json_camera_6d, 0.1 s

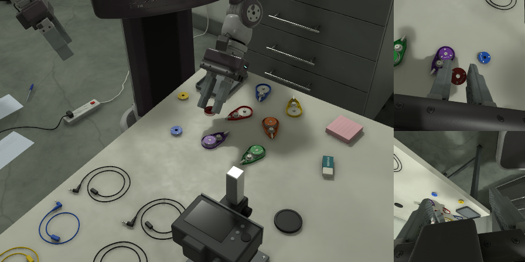R -302 -195 1108, 46 72 51, -26 -44 86, 94. L 29 -58 1101, -35 94 6, -84 -34 42, 27. Camera 777, -4 -73 -69
{"right": {"position": [-0.302, -0.195, 1.108], "rotation": [-0.846, 0.533, 0.015, -0.263, -0.442, 0.857], "gripper": 0.094}, "left": {"position": [0.029, -0.058, 1.101], "rotation": [-0.412, -0.099, -0.906, -0.842, -0.338, 0.420], "gripper": 0.027}}

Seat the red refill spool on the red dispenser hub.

{"right": {"position": [-0.302, -0.195, 1.109], "rotation": [-0.847, 0.531, 0.013, -0.263, -0.441, 0.858], "gripper": 0.094}, "left": {"position": [0.075, -0.068, 1.122], "rotation": [-0.369, -0.074, -0.926, -0.878, -0.299, 0.374], "gripper": 0.000}}
